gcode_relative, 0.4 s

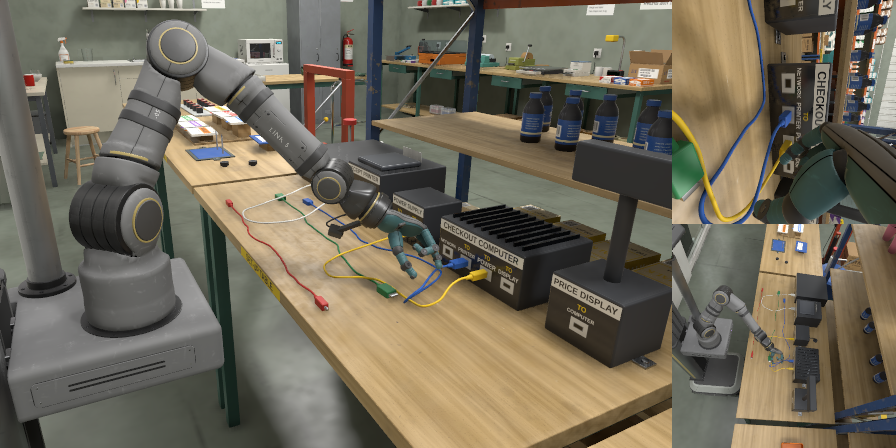R 522 -128 58, 11 -66 -74, 99 12 4, 29, tips 13 10 104, 13 68 105, 6 36 62. Base. Camera 20 -793 444, 42 84 -35, 89 -45 0

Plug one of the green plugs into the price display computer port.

G91 G1 X1.7 Y-1.5 Z-1.2 A0.1 B0.1 C0.0 S29.6
M100 (base) -8.8 8.2 0.0
